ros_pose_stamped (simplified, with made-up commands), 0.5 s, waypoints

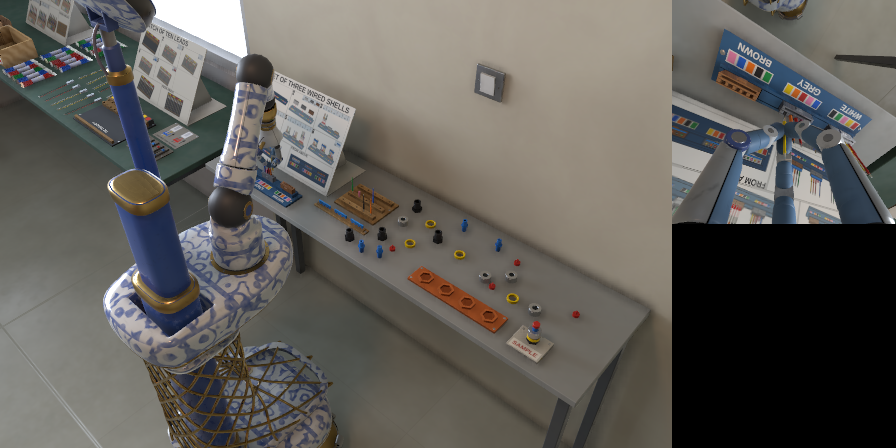R 429 293 869, 3 4 -100, 1 100 4, 0, tips 0 -7 146, 7 4 146, -6 4 146. Base. Camera -623 -1099 2099, 52 55 -66, 70 -72 -4
pose: {position: {x: 0.4292, y: 0.2927, z: 0.8694}, orientation: {x: 0.007, y: 1.000, z: 0.019, w: 0.017}}
gripper: {position: 0.0000}
thumb: {thumb_x: 0.0000, thumb_y: -0.0071, thumb_z: 0.1459}
index: {index_x: 0.0070, index_y: 0.0037, index_z: 0.1459}
middle: {middle_x: -0.0060, middle_y: 0.0036, middle_z: 0.1456}
base: {forward: 0.0000, left: 0.0000, turn_left: 0.000}

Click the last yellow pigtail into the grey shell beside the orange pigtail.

pose: {position: {x: 0.4277, y: 0.2925, z: 0.8624}, orientation: {x: 0.007, y: 1.000, z: 0.000, w: 0.012}}
gripper: {position: 0.0006}
thumb: {thumb_x: 0.0000, thumb_y: 0.0003, thumb_z: 0.1419}
index: {index_x: -0.0028, index_y: -0.0013, index_z: 0.1402}
middle: {middle_x: 0.0036, middle_y: -0.0026, middle_z: 0.1391}
